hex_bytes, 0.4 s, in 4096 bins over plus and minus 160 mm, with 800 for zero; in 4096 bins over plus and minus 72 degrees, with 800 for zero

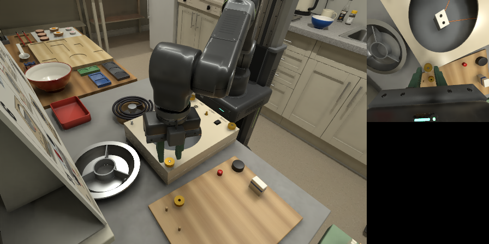R -3 391 337, 0 100 0, 96 0 29, 31. Base. Camera 1345, 5 65 76, 100 -8 0

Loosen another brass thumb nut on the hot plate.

7FA806872800800800B77800800800
